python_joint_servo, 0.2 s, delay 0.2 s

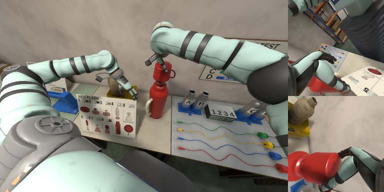R joints 109 8 -77 62 90 -86 58, 531 157 462, 27 -31 -91, 75 66 0, 81, tips 12 -11 103, 18 87 105, 4 84 106. L joints 39 87 -38 115 144 -79 -40, 355 280 343, 0 0 -100, 5 100 0, 76, tips 13 5 104, 18 -83 105, 3 -84 105. Torso joints 353. Base. Head 27 47. Camera 81 37 741, 59 31 -75, 45 -89 -1
right.servo_j([1.898, 0.143, -1.342, 1.083, 1.564, -1.495, 1.009])
right.gripper.move(0.081)
right.move_thumb(0.012, -0.011, 0.103)
right.move_index(0.018, 0.087, 0.105)
right.move_middle(0.004, 0.084, 0.106)
left.servo_j([0.675, 1.516, -0.667, 2.008, 2.512, -1.382, -0.705])
left.gripper.move(0.076)
left.move_thumb(0.013, 0.005, 0.104)
left.move_index(0.018, -0.083, 0.105)
left.move_middle(0.003, -0.084, 0.105)
torso.move(0.353)
base.move(0.000, 0.000, 0.000)
head.move(0.466, 0.818)

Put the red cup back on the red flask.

right.servo_j([1.821, 0.119, -1.399, 1.105, 1.466, -1.426, 1.048])
right.gripper.move(0.071)
right.move_thumb(0.011, -0.006, 0.103)
right.move_index(0.018, 0.083, 0.106)
right.move_middle(0.004, 0.080, 0.106)
left.servo_j([0.675, 1.515, -0.668, 2.008, 2.511, -1.382, -0.705])
left.move_index(0.018, -0.084, 0.105)
